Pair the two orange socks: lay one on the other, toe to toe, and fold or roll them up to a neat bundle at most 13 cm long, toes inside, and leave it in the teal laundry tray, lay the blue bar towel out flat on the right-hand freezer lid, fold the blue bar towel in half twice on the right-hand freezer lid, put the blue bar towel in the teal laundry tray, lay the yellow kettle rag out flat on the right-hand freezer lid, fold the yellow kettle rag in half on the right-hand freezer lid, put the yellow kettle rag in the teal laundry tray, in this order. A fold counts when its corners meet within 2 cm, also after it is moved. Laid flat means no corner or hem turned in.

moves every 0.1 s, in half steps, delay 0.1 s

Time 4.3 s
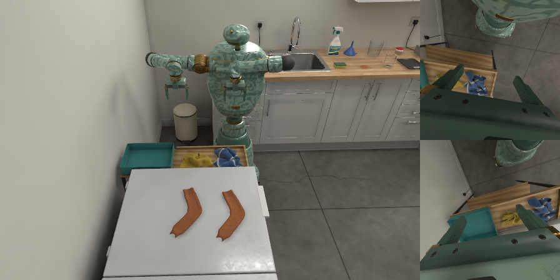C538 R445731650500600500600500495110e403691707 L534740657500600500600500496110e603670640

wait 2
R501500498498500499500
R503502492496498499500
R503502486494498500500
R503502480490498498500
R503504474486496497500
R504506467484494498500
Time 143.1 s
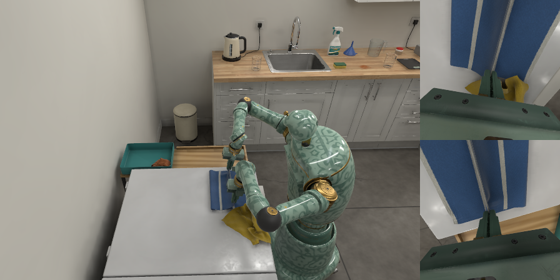C538 R520786551479598498402479495002e547727622 L524787492479598499598521505003e550729422

B496500500
B496500500
B496500500
B496500500
B497500500
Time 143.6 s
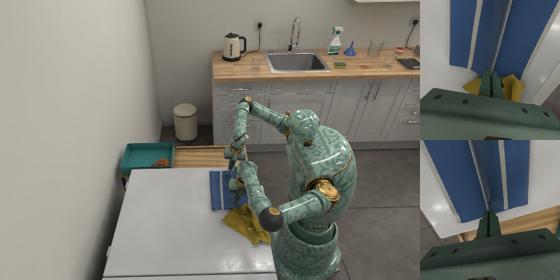C538 R522786551479598498402479495002e550727622 L526787492480598499598520505003e552729422

B497500500
B497499500
B497499500
hold
B498500500
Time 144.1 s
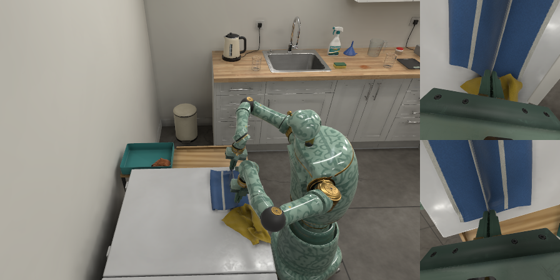C538 R524786551479598498402479495002e551727622 L527787493480598499598521505003e553729422

hold
hold
B499500500
hold
hold
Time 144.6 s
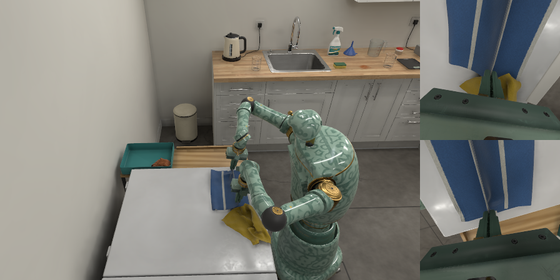C538 R524786551479598498402479495002e552727622 L528788493480598499598520505003e554729422

B498500500
B495500500
L503498499 B493500500
B491500500
B490500500
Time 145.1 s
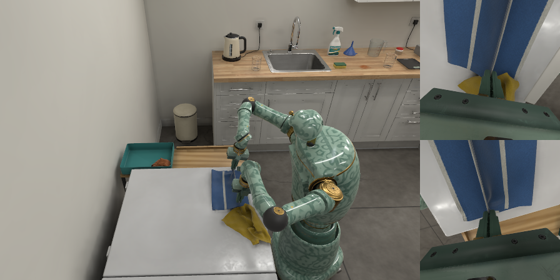C538 R527786551479598498402479495002e554727622 L530787492480598499598521505003e557729422

B490500500
B491499500
B492499500
B493500500
B494500500
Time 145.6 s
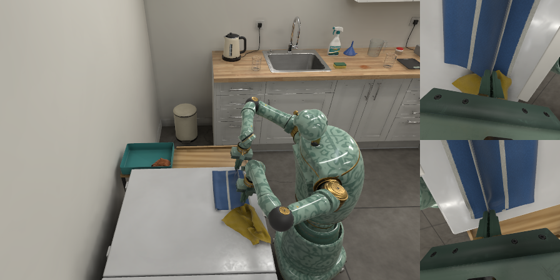C538 R531786552479598498402479495002e559727623 L535787493480598499598521505003e562729422

hold
hold
hold
hold
hold
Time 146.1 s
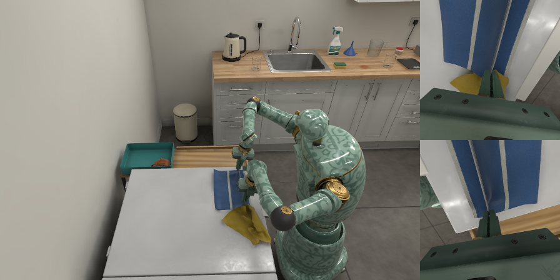C538 R532786552479598498402479495002e560727623 L536788493480598499598520505003e562729422

hold
hold
R511512500499500508500 L517508500499500508500
R520526499499500515500 L532516499499500515500
R524532498499500515500 L535524498498500516500
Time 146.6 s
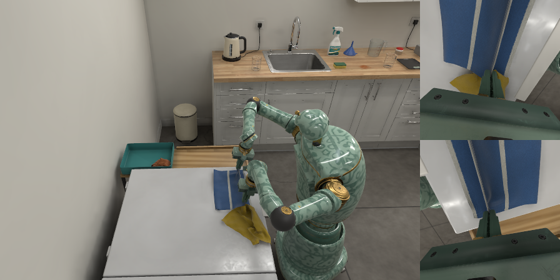C538 R534788551476597498403476495002e560728623 L538789493476597499597524505003e563730422

R520530499498500510510 L529526496498498512510
R513518500499500504508 L520516499499498504508
R508504501501500498513 L513502500499500497518
R508496501502500494500 L508496501500500494500
R509494499501500492503 L508496501501500492521
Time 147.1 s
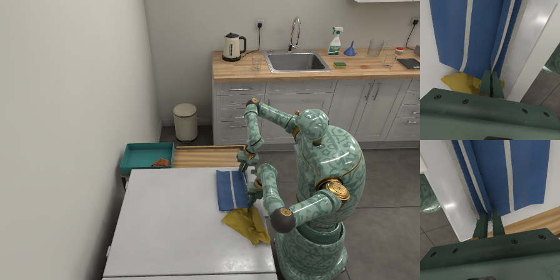C538 R537793551471596498404471495021e560730624 L544792492471596498596529506005e562731421

R517492500500500487500 L516492502500500487500
R525484503502500482500 L525484503501500481500
R520466503502500477500 L521466501502500477500
R510450502503500475500 L511450500503502475500
R492444497501500479500 L491446501504502478500
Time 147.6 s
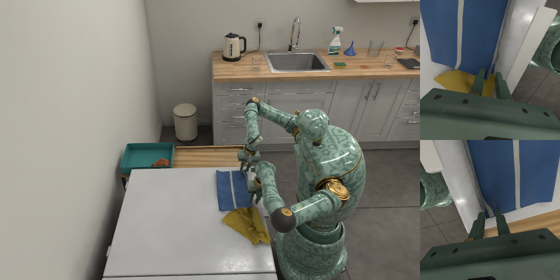C538 R542787551486599499401486495024e560727623 L548787493486599499599514506024e563728421

R476448495502502484506 L472452500502502484507
R460456494500504487500 L455460501500504487500
R453466494502504490500 L447474500501506492500
R465480496 L460486498500504494500
R484490498501502498500 L481494499
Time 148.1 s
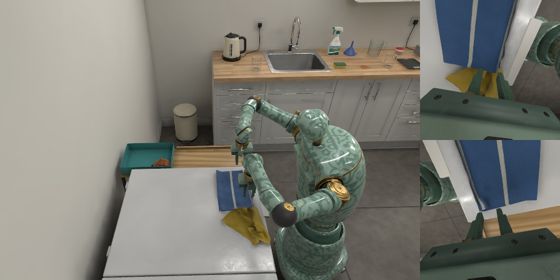C538 R533776550500600500400500497030e559722618 L538777493499600500600501503031e563724424

R496496499 L496496500
hold
hold
hold
L476508468500500500487
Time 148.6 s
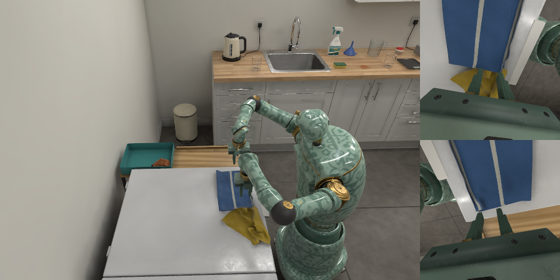C538 R532776550500600500400500498030e559722617 L537777493500600500600500502031e562724425

L449518436500500500477
L439524422
L442526425500500500495
L451532435
L462540448
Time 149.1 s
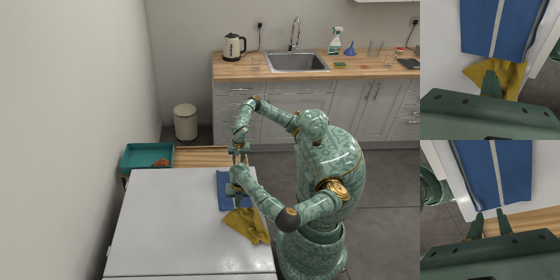C538 R532776550500600500400500498030e559722617 L524783477501600500600499502000e566728417

L475546463499500502500
L484550475
L492548486
L496538492
L498522482
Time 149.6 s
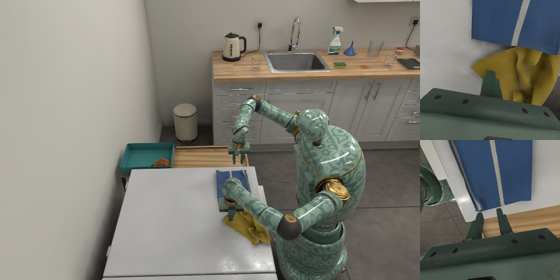C538 R532776550500600500400500498030e559722617 L518795469500600500600500502000e566734415

L498506470
L499504461
L498504459
L498504459500500500500
L498504459
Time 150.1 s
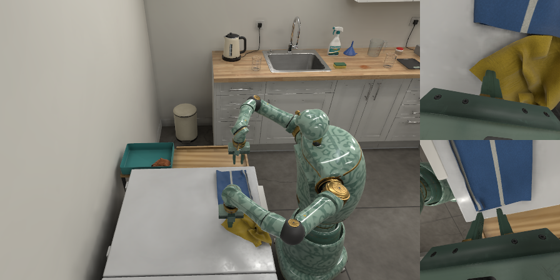C538 R532776550500600500400500498030e559722617 L517796461500600500600500502000e570735410

L498504459
L499498463
L507474481
R500498500 L515446506
L522438527
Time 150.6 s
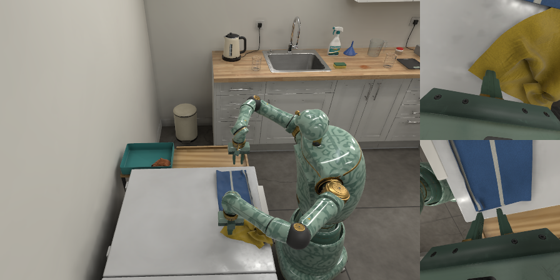C538 R532776550500600500400500498030e559722617 L517793453500600500600500502000e574733407

L527448544
L529466560
L533480574
L536488581
L537490584
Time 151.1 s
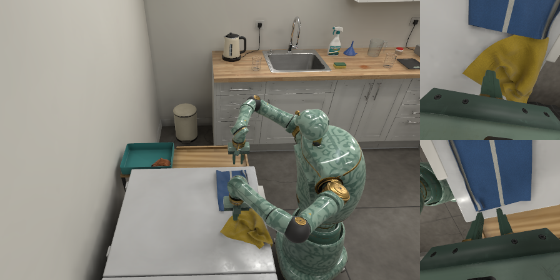C538 R532776550500600500400500498030e559722617 L525783468500600500600500502000e570728412

L537492586
L535492585
L534492581
L531492571
L521494548
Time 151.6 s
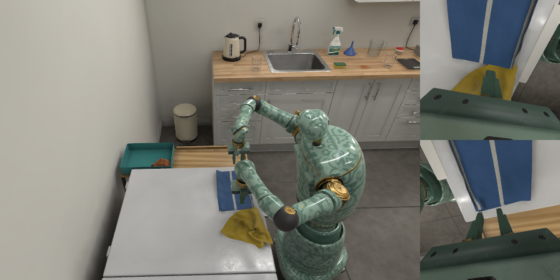C538 R532776550500600500400500498030e559722617 L534781490500600500600500502000e562726424

L511496523
hold
L502500501
hold
hold
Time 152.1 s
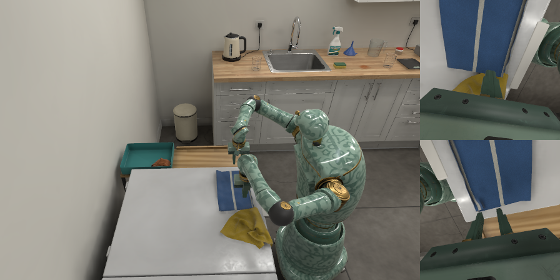C538 R532775550500600500400500498030e559722617 L536781494500600500600500502000e561726426

L503504503500466500519
L508508507500430500538
L510510508500414500500
L510508508500414500519
L510510508500412500500
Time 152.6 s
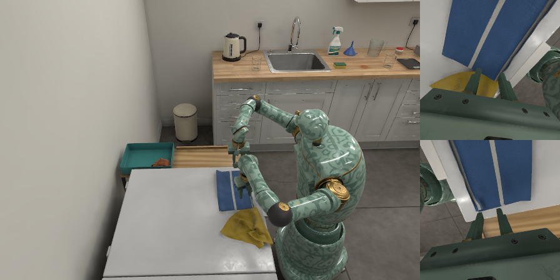C538 R532776550500600500400500498030e559722617 L538782496500600500587500549053e560730427

L509510510500412500507
L509510510500412500500
L510510508500412500500
L510508508500414500500
L510512508500418500500
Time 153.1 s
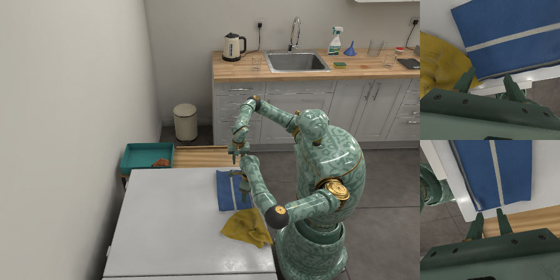C538 R532776550500600500400500498030e559722617 L540785498500600500526500597064e558736428

L513522505500444500500
L518534502500472500500
L523530502
L525522501
L525518501
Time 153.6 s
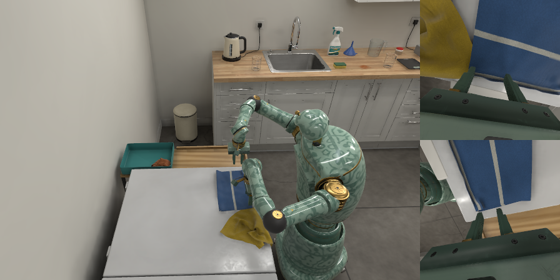C538 R532776550500600500400500498030e559722617 L544792499500600500491500600064e557742428

L523516500
L517516500
L513516500
L508512501
L504506500
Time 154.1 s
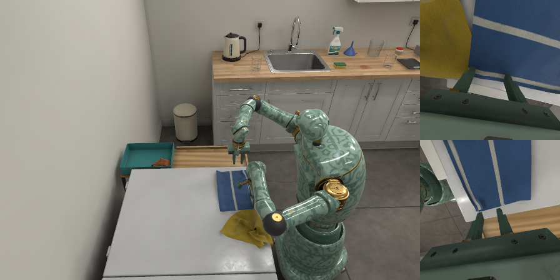C538 R532775550500600500400500498030e559722617 L549795499500600500491500600064e557744427

L500480500
L500452500
L500436500
L500438500
L499460502
